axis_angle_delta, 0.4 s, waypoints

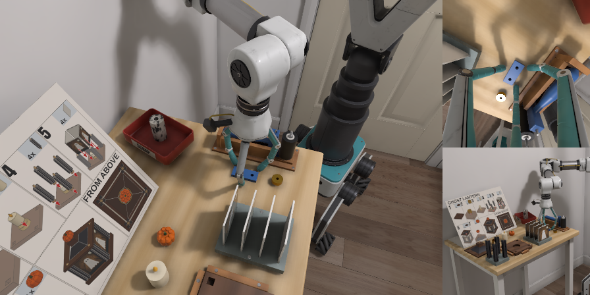R 574 -49 12, 0 0 -100, -93 -38 0, 55, tips 0 -34 199, 30 17 199, -29 17 200. Base. Camera 934 174 598, -49 -41 -77, -64 77 0

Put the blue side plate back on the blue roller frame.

position: 0.0 0.0 -0.2; rotation: 0.18 -0.75 -0.63 0.3; gripper: 4.7; thumb: 0.0 0.5 0.0; index: -0.4 -0.2 0.0; middle: 0.4 -0.2 0.0
base: 0.0 0.0 0.0
